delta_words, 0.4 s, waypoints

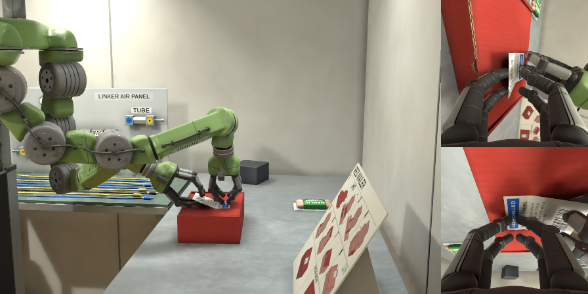R 13 429 1580, 4 94 33, -100 1 9, 4, tips 18 -11 146, 18 10 147, -18 9 146, -18 -10 147. L -70 420 1559, 85 53 5, 53 -85 -4, 15, tips 19 16 147, 18 -15 146, -18 -16 147, -18 16 146. Base. Camera 531, 0 17 98, 100 1 0

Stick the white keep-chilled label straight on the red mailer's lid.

R left 1 down 10 tipleft 1 open 21t500489504i500509503m500500500r500500500 L left 12 away 2 tipaway 0 close 1t500500500i500501500m500500500r500500500 B500500500
